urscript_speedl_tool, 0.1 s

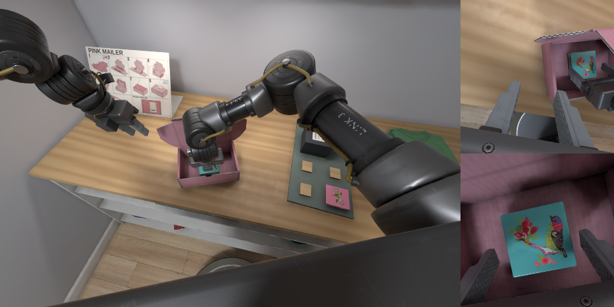R -88 593 397, -6 93 37, 99 0 16, 93. L -281 397 383, 21 95 24, 97 -17 -18, 39. Head -10 53. Camera 647, 0 80 60, 100 0 0

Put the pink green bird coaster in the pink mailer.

speedl(in_tool([0.012, 0.019, -0.172, 0.00, 0.00, 0.00]), a=5) # right
rq_move(39) # right
speedl(in_tool([0.000, 0.000, 0.000, 0.00, 0.00, 0.00]), a=5) # left
rq_move(164) # left
set_head([0.00, 0.00])
